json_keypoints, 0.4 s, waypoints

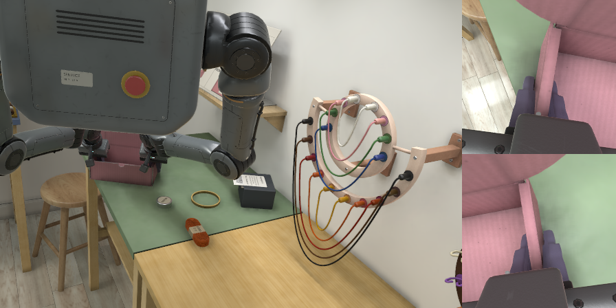R 558 -56 33, 53 -5 -85, -9 -100 0, 13. L 578 153 24, 51 -4 -86, -9 -100 0, 13. Base. Camera -748 -139 722, 90 -13 -42, -8 -99 13
{"right": {"points": [494.3, -50.7, 134.5, 559.0, -39.8, 32.7, 556.0, -72.5, 32.7]}, "left": {"points": [516.7, 158.3, 127.5, 576.5, 136.6, 24.4, 579.4, 169.5, 24.4]}, "base": [0.0, 0.0, 0.000]}

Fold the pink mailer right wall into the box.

{"right": {"points": [492.1, -50.9, 119.0, 557.3, -40.0, 17.6, 554.6, -72.2, 17.5]}, "left": {"points": [513.5, 161.0, 113.3, 574.9, 139.4, 11.2, 578.0, 170.3, 11.3]}, "base": [0.1, -0.1, 0.000]}
